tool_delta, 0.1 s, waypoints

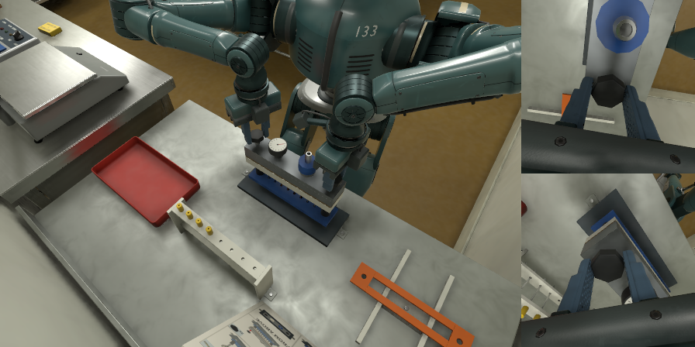R -41 526 495, 0 100 0, 89 0 45, 34. L 123 528 364, -1 100 0, 67 1 74, 35. Base. Camera 730, -5 81 59, 100 6 0

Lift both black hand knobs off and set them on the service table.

R500494483500500501466 L497496483500501501491 B500500500
